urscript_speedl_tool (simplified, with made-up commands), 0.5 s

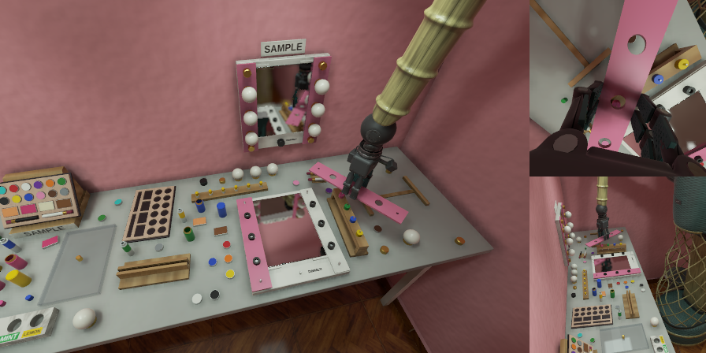R 299 603 540, 0 100 1, -69 1 -73, 58. Camera 1541, 0 72 70, 100 0 0

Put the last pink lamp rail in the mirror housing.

speedl(in_tool([-0.045, 0.209, 0.015, 0.00, 0.01, 1.01]), a=5)
rq_move(146)
